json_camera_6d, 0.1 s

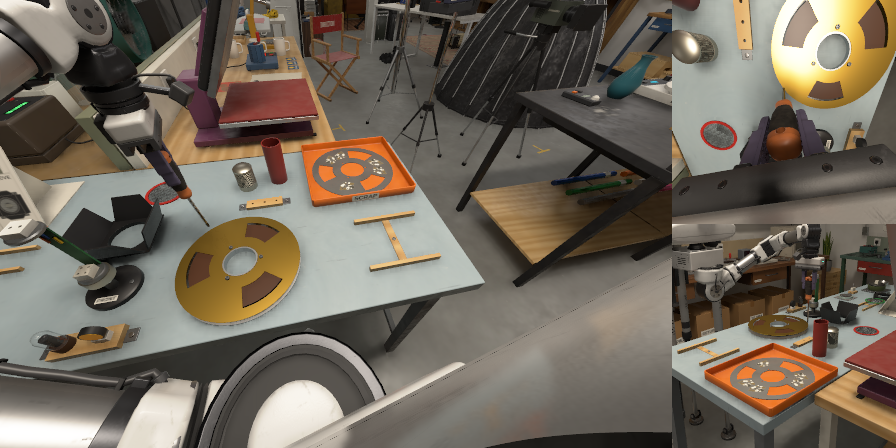R -313 -97 425, 0 65 76, 44 69 -58, 31. Base. Camera 453, 0 -65 -76
{"arm": {"position": [-0.313, -0.097, 0.425], "rotation": [0.898, -0.335, 0.285, 0.440, 0.686, -0.580], "gripper": 0.031}, "base": [0.000, 0.000, 0.000]}

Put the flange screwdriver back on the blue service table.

{"arm": {"position": [-0.334, -0.106, 0.440], "rotation": [0.594, -0.612, 0.523, 0.805, 0.455, -0.382], "gripper": 0.022}, "base": [0.000, 0.000, 0.000]}
